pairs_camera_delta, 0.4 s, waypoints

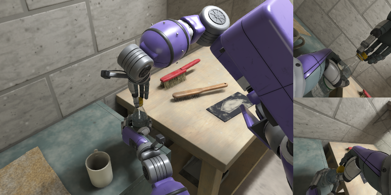R -29 6 806, 4 80 60, 5 -60 80, 28, tips 16 24 125, 21 66 125, 4 69 125, -12 62 122. L -25 77 865, 24 -50 83, 97 15 -19, 44, tips 15 -14 124, 21 -72 125, 4 -73 125, -13 -74 121. Camera 1585, -4 -80 -59

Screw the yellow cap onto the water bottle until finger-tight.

R: position x=+1 y=+0 z=-2 rotation rx=-2.1 ry=-38.6 rz=-28.5 grip=+9 thumb thumb_x=-1 thumb_y=-3 thumb_z=+0 index index_x=+0 index_y=+7 index_z=+0 middle middle_x=+0 middle_y=+4 middle_z=+0 ring ring_x=+0 ring_y=+11 ring_z=+0 | L: position x=+0 y=+0 z=+0 rotation rx=-0.1 ry=+0.1 rz=-0.1 grip=-15 thumb thumb_x=+2 thumb_y=-28 thumb_z=-6 index index_x=+0 index_y=+14 index_z=-3 middle middle_x=+1 middle_y=+8 middle_z=-2 ring ring_x=+0 ring_y=+4 ring_z=-1
